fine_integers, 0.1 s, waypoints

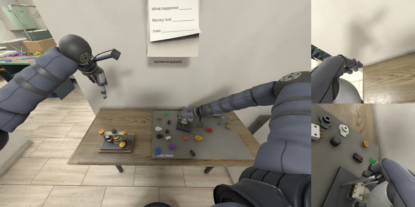R 517 -397 921, 17 -14 -98, 73 69 3, 39, tips 14 20 124, 21 74 126, 4 73 125, -12 71 122, -28 72 109. L 609 51 1243, 0 0 -100, -100 0 0, 96, tips 15 12 123, 21 -106 124, 4 -106 125, -13 -107 122, -28 -104 102. Base. Camera 130 -30 1511, 71 -27 -65, -35 -94 0
51721,-39710,92126,11594,26871,-911,3870,1446,1967,12430,2077,7384,12598,383,7291,12499,-1248,7071,12166,-2773,7212,10945,60905,5076,124275,22222,-22199,-11,9600,1502,1198,12309,2111,-10564,12424,398,-10618,12530,-1255,-10691,12154,-2815,-10436,10223,0,0,0

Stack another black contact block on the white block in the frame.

51757,-39696,92095,11593,26868,-911,3915,1458,1981,12433,2074,7371,12602,386,7304,12496,-1246,7389,12161,-2769,7635,10937,60920,5073,124263,22219,-22200,-14,9600,1501,1196,12309,2111,-10564,12424,398,-10617,12530,-1256,-10692,12153,-2816,-10435,10223,-12,-2,12
